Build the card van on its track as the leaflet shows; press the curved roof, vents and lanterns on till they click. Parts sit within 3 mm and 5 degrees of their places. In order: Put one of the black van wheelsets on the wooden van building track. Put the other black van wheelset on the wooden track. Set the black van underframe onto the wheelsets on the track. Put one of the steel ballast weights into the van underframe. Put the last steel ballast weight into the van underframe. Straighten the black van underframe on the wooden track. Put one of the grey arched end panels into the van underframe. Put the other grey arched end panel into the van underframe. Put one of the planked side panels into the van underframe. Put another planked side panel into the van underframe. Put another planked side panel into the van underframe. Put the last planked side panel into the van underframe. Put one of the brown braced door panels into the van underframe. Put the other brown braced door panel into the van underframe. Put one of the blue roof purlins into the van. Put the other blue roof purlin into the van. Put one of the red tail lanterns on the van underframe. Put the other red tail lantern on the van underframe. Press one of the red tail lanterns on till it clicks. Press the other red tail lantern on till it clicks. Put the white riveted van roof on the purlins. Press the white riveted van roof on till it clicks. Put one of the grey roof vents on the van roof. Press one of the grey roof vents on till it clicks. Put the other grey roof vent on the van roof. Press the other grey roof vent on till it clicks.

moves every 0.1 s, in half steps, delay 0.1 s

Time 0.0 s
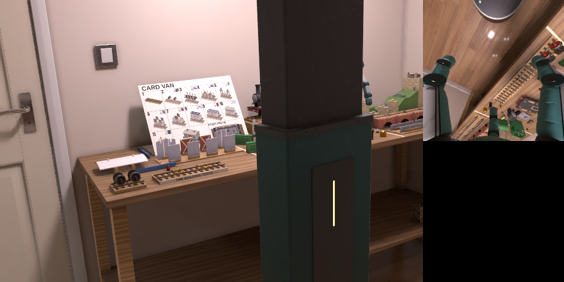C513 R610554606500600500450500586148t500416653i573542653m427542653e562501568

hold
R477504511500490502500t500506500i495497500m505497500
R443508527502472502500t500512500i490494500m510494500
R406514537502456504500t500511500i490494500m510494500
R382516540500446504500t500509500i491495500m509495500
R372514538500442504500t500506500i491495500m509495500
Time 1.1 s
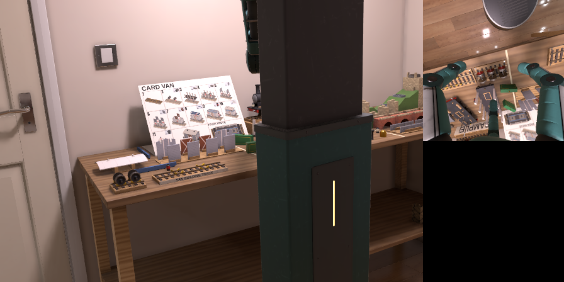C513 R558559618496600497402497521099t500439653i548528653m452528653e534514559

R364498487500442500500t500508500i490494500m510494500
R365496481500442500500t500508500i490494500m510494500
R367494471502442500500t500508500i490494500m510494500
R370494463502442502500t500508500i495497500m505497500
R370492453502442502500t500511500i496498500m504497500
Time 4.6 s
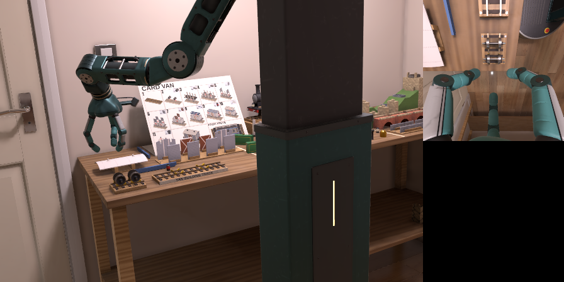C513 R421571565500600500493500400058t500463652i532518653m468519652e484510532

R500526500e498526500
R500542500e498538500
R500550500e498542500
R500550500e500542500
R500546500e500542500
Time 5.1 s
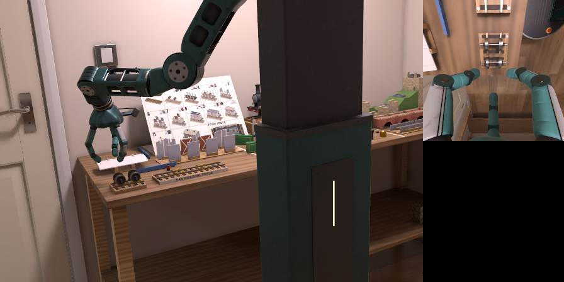C513 R421581565500600500493500400058t500463652i532518653m468519652e483519532

R500538500e500542500
R500526500e500542500
R500512500
hold
hold
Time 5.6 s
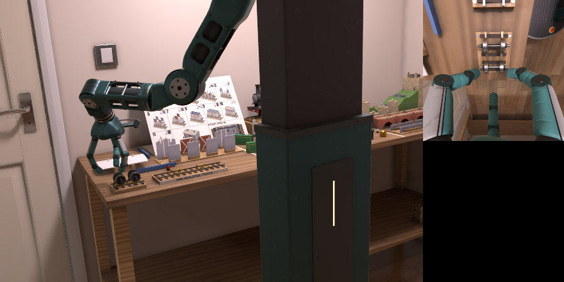C513 R421587565500600500493500400058t500463652i532518653m468519652e484526532

hold
hold
R502516500498500500500
R502530500
R502532500
R500522500
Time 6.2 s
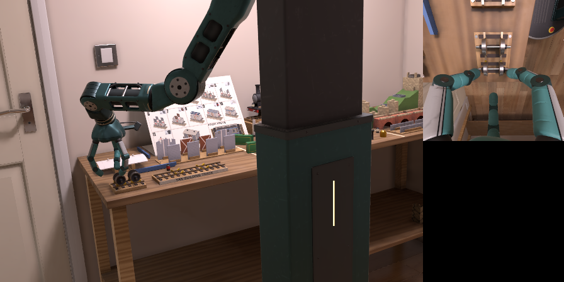C513 R421591565500600499492499400058t500463652i532518653m468519652e483526532

R500512500500498500500
hold
R500500500500500500500
hold
Rt500502500i497498500m502499500
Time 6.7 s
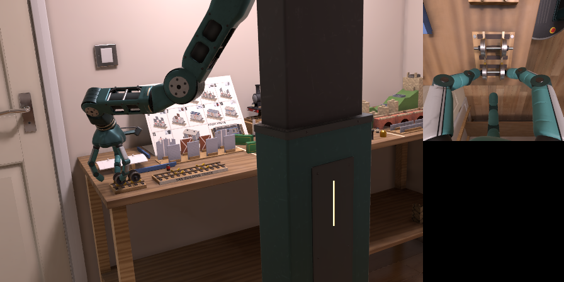C513 R421593565500600499493499400058t500463652i532518653m468519652e483526532

Rt500505500i495497500m504498500
hold
Rt500505500i495497500m504498500
Rt500505500m504498500
Rt500501500i499499500m501499500
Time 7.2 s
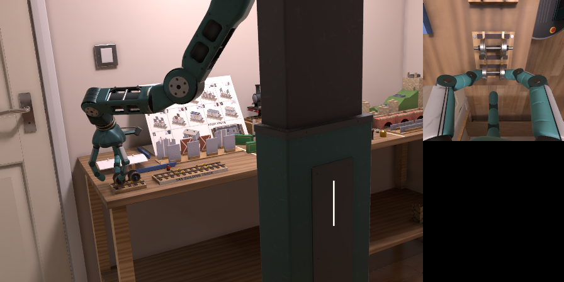C513 R421593565500600499493499400047t500468652i527516653m472516652e483526532

Rt500503499i495497498m504498499
Rt500504498i492496497m505497498
Rt500506498i491495497m506497498
hold
hold
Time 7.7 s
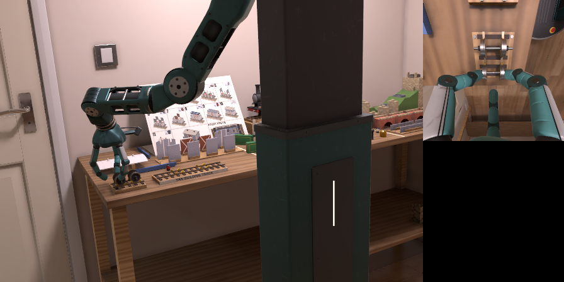C513 R421593565500600499493499400041t500469652i526515653m478513651e483526532

R498482500
R502462502
R520446509
R543440518500498500500
R572444534
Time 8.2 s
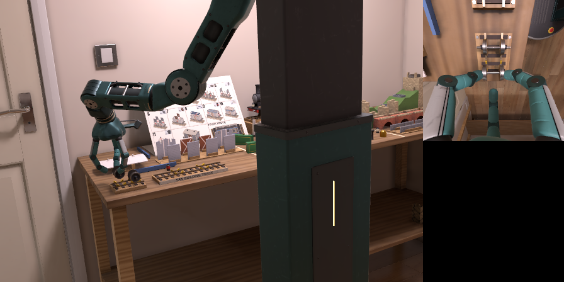C513 R423585566500600499493499400040t500469652i526515653m479512650e488529532

R598458549500496498500
R613482556500498498500
R617506556
R613530556500502500500
R604546551500504500500
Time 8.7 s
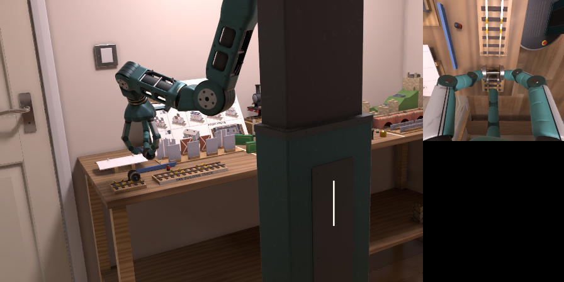C513 R450579579500600499495499400040t500469652i526515653m479512650e508537532

R574552536
R541548518500502498500
R516530507
R504512502
hold
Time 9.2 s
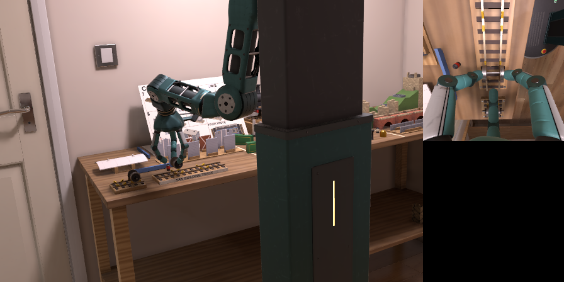C513 R464590586500600499493499400040t500469652i526515653m479512650e516538530

hold
R498506502490500496500
R496510506480500491500
R494512508480500491500
R496510506488500493500
